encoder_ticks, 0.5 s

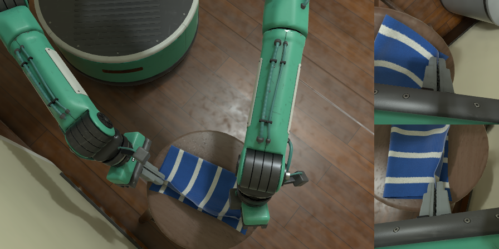R joints 37 -8 -34 57 34 -56 134, 709 126 484, 34 55 -76, 93 -34 17, 2. L joints 55 25 -56 47 50 -61 106, 810 319 485, 35 -1 -94, 94 -3 35, 2. Torso joints 396. Camera 831 187 1299, -29 2 -96, 7 100 0
2469,1960,1658,2700,2431,1408,3571,2,2677,2333,1406,2588,2622,1358,3250,2,396

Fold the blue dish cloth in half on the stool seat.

2471,1961,1659,2694,2432,1410,3568,0,2679,2328,1406,2581,2619,1360,3254,0,396
